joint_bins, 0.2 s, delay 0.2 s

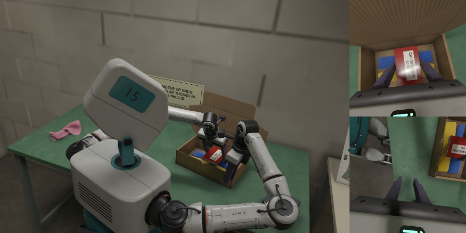R joints 106 55 -76 106 -67 106 -36, 403 -227 143, -1 15 -99, 100 7 0, 40. L joints 111 -4 -104 62 -89 77 70, 607 -52 83, 44 3 -90, 7 -100 0, 84. Torso joints 215. Camera -457 -604 901, 70 54 -47, 63 -77 5

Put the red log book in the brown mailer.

128 128 128 128 128 128 128 80 125 128 126 130 126 125 131 156 128
